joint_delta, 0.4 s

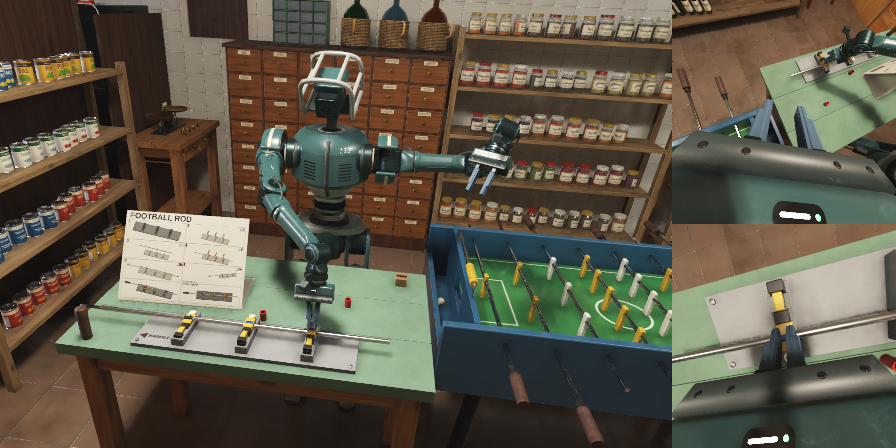R joints 82 -10 -108 33 -96 61 51, 643 25 83, 33 -1 -94, -4 -100 0, 8. L joints 106 88 -68 89 112 -91 154, 430 468 456, 55 -40 -73, -58 -81 0, 32. Torso joints 491. Base. Camera 1702 161 927, -90 -7 -44, -10 99 4

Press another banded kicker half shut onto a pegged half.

R497498499497499498499492
